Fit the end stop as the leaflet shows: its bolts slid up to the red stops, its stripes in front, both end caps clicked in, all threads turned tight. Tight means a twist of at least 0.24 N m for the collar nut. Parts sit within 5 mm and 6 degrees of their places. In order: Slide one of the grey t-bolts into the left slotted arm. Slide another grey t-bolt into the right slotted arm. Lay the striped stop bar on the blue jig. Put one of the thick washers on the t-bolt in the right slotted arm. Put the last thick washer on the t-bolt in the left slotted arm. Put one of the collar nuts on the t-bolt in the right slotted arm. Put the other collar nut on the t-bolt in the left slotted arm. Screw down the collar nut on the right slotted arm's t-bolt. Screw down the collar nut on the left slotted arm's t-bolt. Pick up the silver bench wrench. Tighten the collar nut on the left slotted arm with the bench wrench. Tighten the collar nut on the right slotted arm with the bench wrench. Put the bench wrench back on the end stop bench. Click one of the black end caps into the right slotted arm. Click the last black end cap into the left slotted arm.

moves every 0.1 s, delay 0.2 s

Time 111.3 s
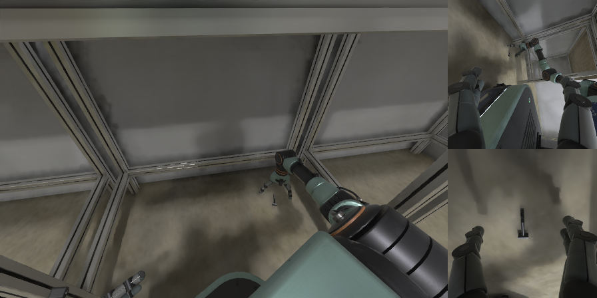C540 R566685382498600491599500483120t500431646i512568647m488568647e583608312 L448618275570524567540409491126t500575645i512426647m488426647e430623162 E466540

Rt500507500i500489500m500489500
Rt500505500i500489500m500489500
Rt500505500i500489500m500489500
Rt500506500i500489499m500489499
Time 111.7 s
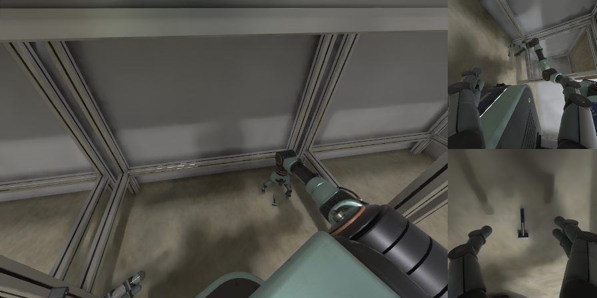C540 R566685382498600491599500483095t500442646i512554647m488554647e583608312 L448618275570524567540409491126t500575645i512426647m488426647e430623162 E466540

Rt500507500i500489495m500489495
Rt500508500i500488490m500488490
Rt500509499i500487485m500487485
Rt500509495i500489488m500489488
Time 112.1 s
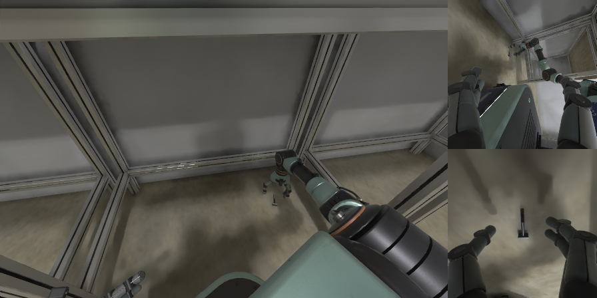C540 R566685382498600491599500483074t500449646i512540643m488540643e583608312 L448618275570524567540409491126t500575645i512426647m488426647e430623162 E466540

Rt500509492i500490493m500490493
Rt500509489i500490498m500490498
Rt500512487i500494499m500494499
Rt500510491i500495500m500495500
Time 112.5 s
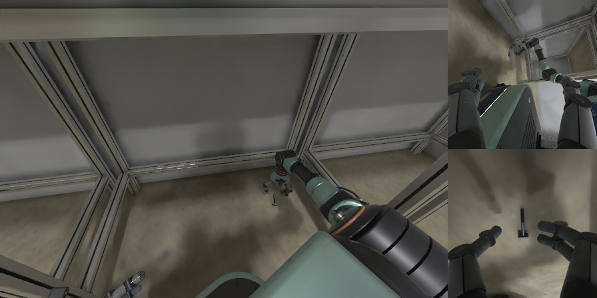C540 R566685382498600491599500483048t500461639i512527631m488527631e583608312 L448618275570524567540409491126t500575645i512426647m488426647e430623162 E466540

Rt500508495i500495500m500495500
Rt500506499
Rt500505500
Rt500508500
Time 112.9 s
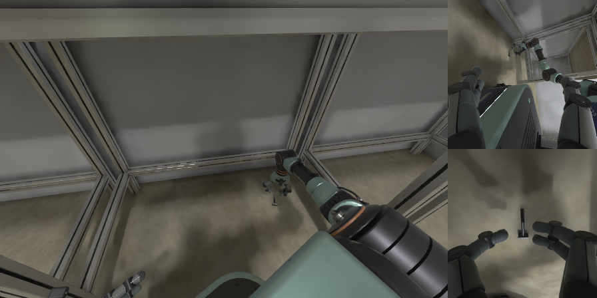C540 R566685382498600491599500483033t500471630i512521631m488521631e583608312 L448618275570524567540409491126t500575645i512426647m488426647e430623162 E466540

Rt500504499i500499499m500499499
Rt500501500m500500499
Rt500499500m500499500
Rt500501499i500498499m500498499
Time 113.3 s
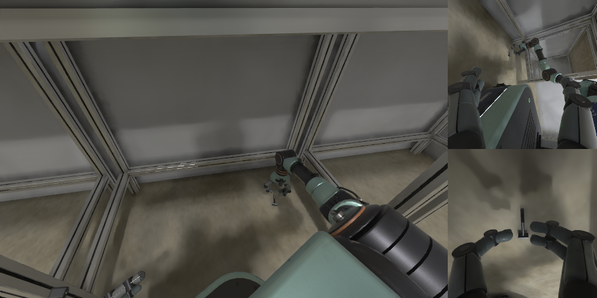C540 R566685382498600491599500483024t500477630i512518630m488519630e583608312 L448618275570524567540409491126t500575645i512426647m488426647e430623162 E466540

Rt500501500i500500501m500500501
Rt500503500
Ri500501501
Rm500501500
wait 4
R500504499
R501509499
R501518500500501500500
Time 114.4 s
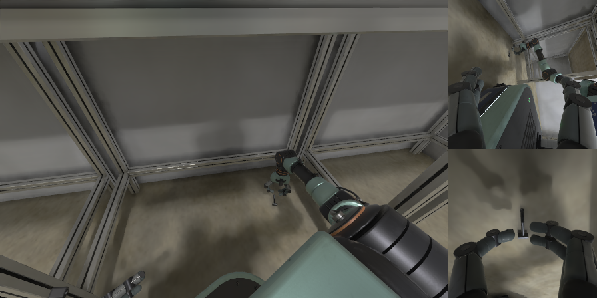C540 R566685382498600491599500483022t500480629i512519631m488519631e583608312 L448618275570524567540409491126t500575645i512426647m488426647e430623162 E466540

R501522500
R501521500
R500513499
R500505500
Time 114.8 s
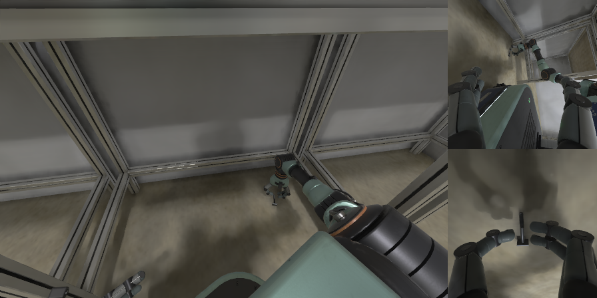C540 R567694382498600491598500482022t500480629i512519631m488519631e578610313 L448618275570524567540409491126t500575645i512426647m488426647e430623162 E466540

hold
hold
R500499500
hold
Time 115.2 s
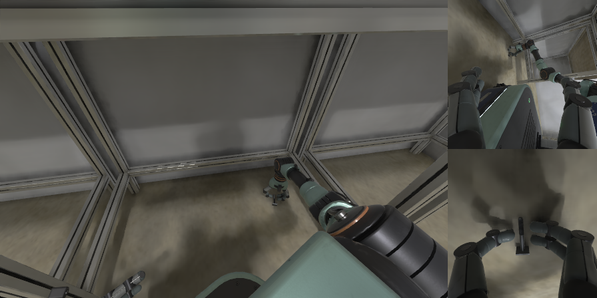C540 R567696382498600491598500482022t500480629i512519631m488519631e577611313 L448618275570524567540409491126t500575645i512426647m488426647e430623162 E466540

R500500500
R500501500
R500502501
R500503501
R500502501
R500502500500500499500
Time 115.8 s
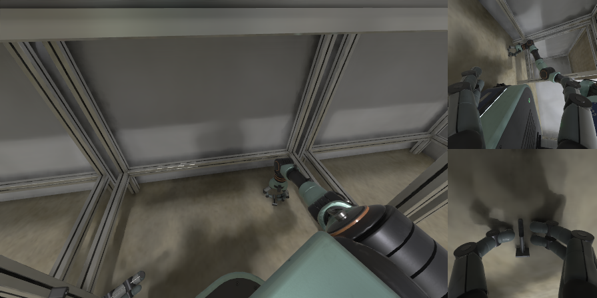C540 R567697382498600491598500482022t500480629i512518630m488519631e575611313 L448618275570524567540409491126t500575645i512426647m488426647e430623162 E466540

hold
R500499500500500500500i500501501
Ri500502501
hold
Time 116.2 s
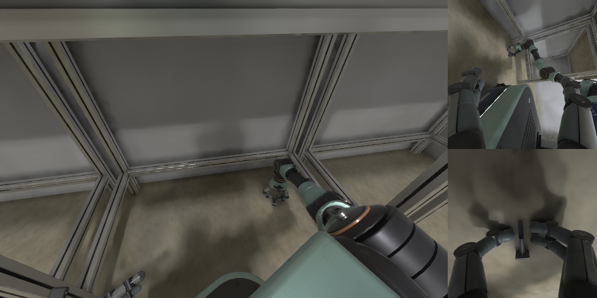C540 R567697383499600491598499482021t500480629i512518630m488519631e575611314 L448618275570524567540409491126t500575645i512426647m488426647e430623163 E466540

Ri500502501
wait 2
Rt500503500i500498501m500497500
Rt500505500i500496501m500495500
Rm500495500
Rt500504500i500495500m500495500
Rt500503500i500495500m500495500
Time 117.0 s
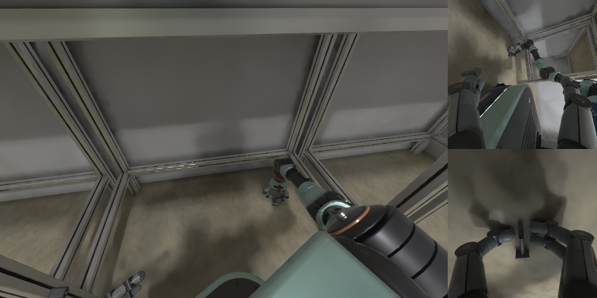C540 R567697383499600491598499482015t500484629i512516630m488516631e575611314 L448618275570524567540409491126t500575645i512426647m488426647e430623163 E466540

Rt500503500i500495500m500495500
R499499500t500503500i500495500m500495500
Rt500503500i500495501m500495500
Rt500504500i500496501m500495500
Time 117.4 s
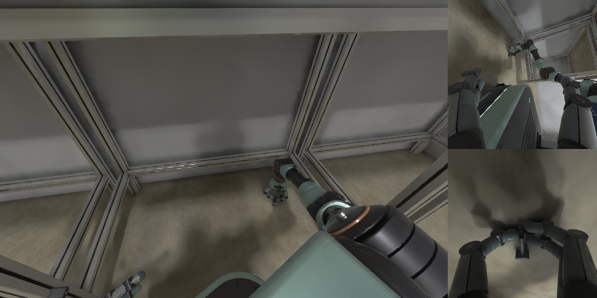C540 R567697383499600491598500482007t500487630i512511630m488511631e575611314 L448618275570524567540409491126t500575645i512426647m488426647e430623163 E466540

Rt500500499i500501500m500499499
Rt500502497i500498498m500497497
Rt500506495i500496496m500495496
Rt500508495i500493496m500493496
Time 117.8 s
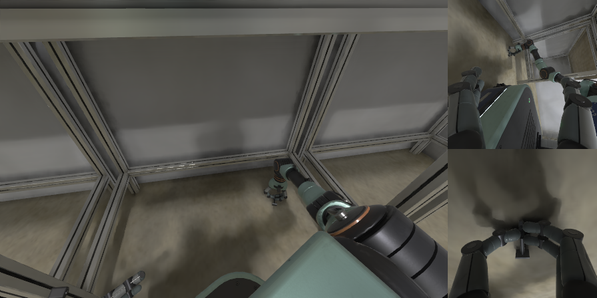C540 R567697383499600491598500482004t500488630i512509631m488509631e575611314 L448618275570524567540409491126t500575645i512426647m488426647e430623163 E466540

Ri500494497m500494497
Rt500507496m500494497
Rm500494497
Ri500494497
Rt500507496
R500495499
R500490499
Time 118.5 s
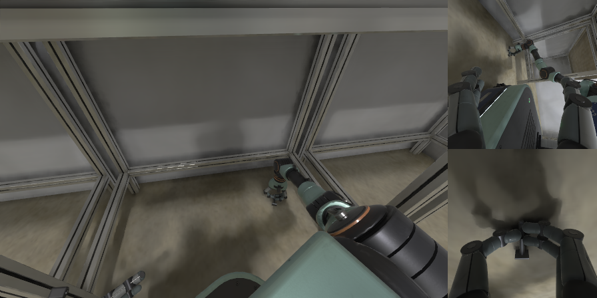C540 R567697383499600491598500482001t500490628i512508629m488507630e575611314 L448618275570524567540409491126t500575645i512426647m488426647e430623162 E466540

R501482500
R501475501
R500475500
R500481500
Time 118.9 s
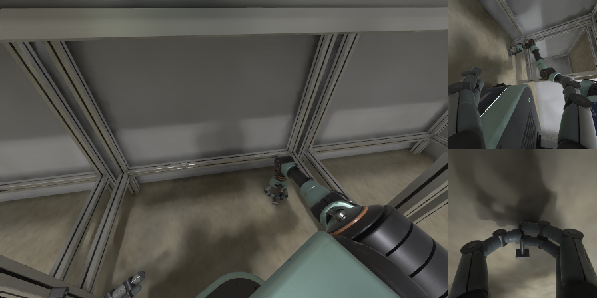C540 R567689383499600491598499482001t500490629i512508629m488507630e579610312 L448618275570524567540409491126t500575645i512426647m488426647e430623162 E466540

R499489500
hold
hold
hold
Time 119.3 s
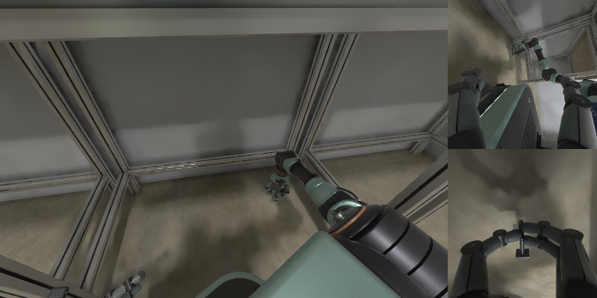C540 R567686382499600491598500482001t500490629i512508629m488507630e582608312 L448618275570524567540409491126t500575645i512426647m488426647e430623162 E466540

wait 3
B498501500
B490506500
B479514500
B467523500
B458529500
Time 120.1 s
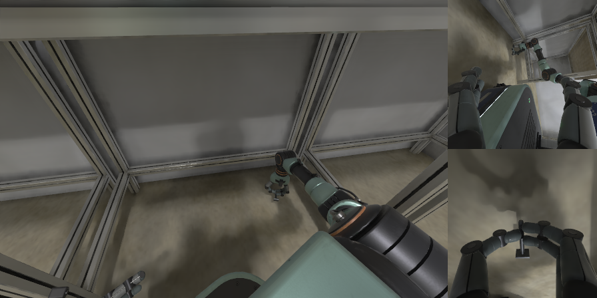C540 R567686382499600491598500482001t500490629i512508629m488507630e582608312 L448618275570524567540409491126t500575645i512426647m488426647e430623162 E466540

B452533500
B447536500
B447535500
B449534500
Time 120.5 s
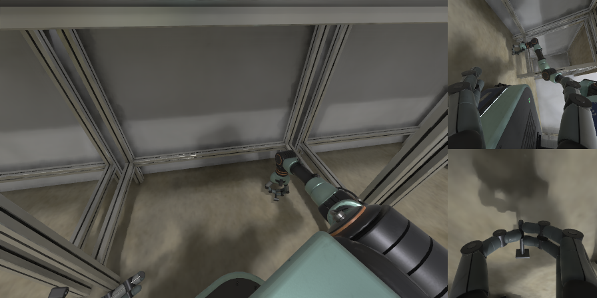C540 R567686383499600491598500482001t500490629i512508629m488507630e582608312 L448618275570524567540409490126t500575645i512426647m488426647e430623162 E466540

B455530500
B462526500
B472519500
B484511500
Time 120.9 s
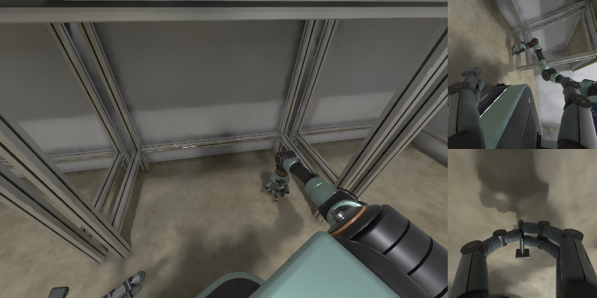C540 R567686383499600491598500482001t500490629i512508629m488507630e582608310 L448618275570524567540409491126t500575645i512426647m488426647e430623161 E466540

B493504499
B491502496
B480504491
B467508485
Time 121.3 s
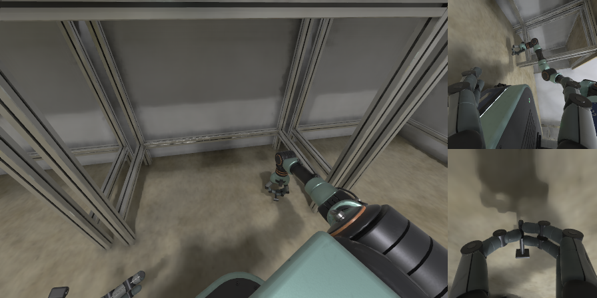C540 R567686383499600491598500482001t500490629i512508629m488507630e582608311 L448618275570524567540409491126t500575645i512426647m488426647e430623162 E466540

B456512480
B448514475
B440516472
B436517470
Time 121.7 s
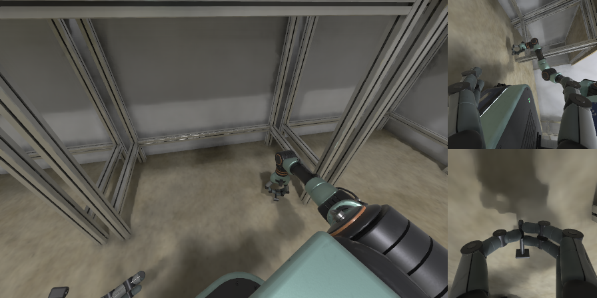C540 R567686382499600491598500482001t500490629i512508629m488507630e584608308 L448618275570524567540409491126t500575645i512426647m488426647e431623160 E466540

B434517470
B433518469
B435517470
B440516472
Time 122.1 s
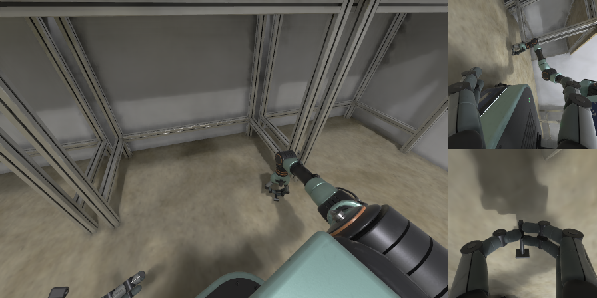C540 R567686382499600491598500482001t500490629i512508629m488507630e582608312 L448618275570524567540409491126t500575645i512426647m488426647e430623162 E466540

B447514475
B455512479
B466509483
B476506488
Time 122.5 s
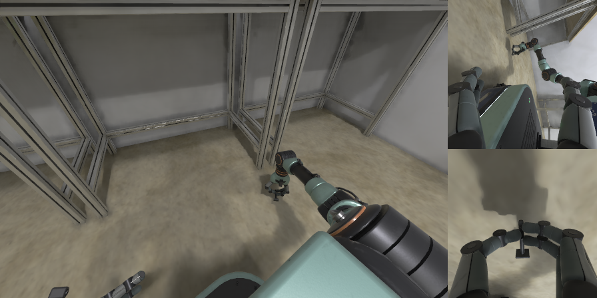C540 R567686383499600491598500482001t500490629i512508629m488507630e583608310 L448618275570524567540409490126t500575645i512426647m488426647e431623161 E466540

B488502494
hold
hold
hold
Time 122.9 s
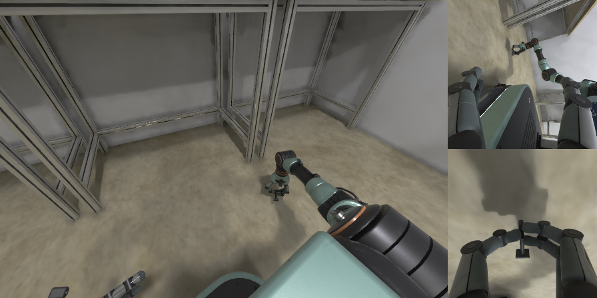C540 R567686383499600491598500482001t500490629i512508629m488507630e582608312 L448618275570524567540409491126t500575645i512426647m488426647e430623163 E466540

hold
hold
R500497500 L500498500
R500495500e500496500 L500496500e500496500
R500492500e500493500 L500492499e500492500
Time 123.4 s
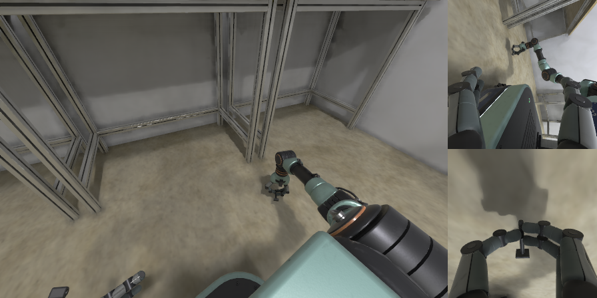C540 R567686382499600491598500482001t500490629i512508629m488507630e582608312 L448618275570524567540409491126t500575645i512426647m488426647e430623163 E466540

R500488500e499489500 L500489499e500488499
R500485500e500486500 L500486499e501486500
R500481500e500483500 L500482500e501483500
R500478500e500480500 L500479500e500480500
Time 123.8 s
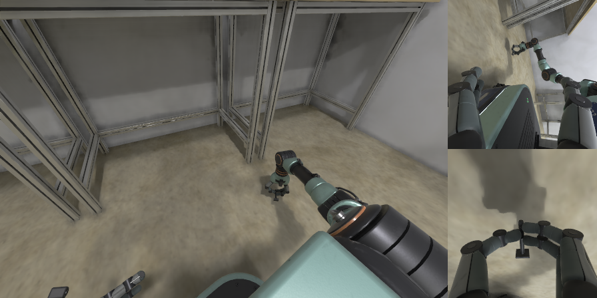C540 R567686382499600491598500482001t500490629i512508629m488507630e582607312 L448618275570524567540409491126t500575645i512426647m488426647e430622162 E466540

R500476500e501478500 L500477500e499479500
R500473500e503477500 L500474499e496477500
R500473500t500507497i500493497m500493497e503477500 L500473499e496478500
R500476500e501478500 L500476500e498478500
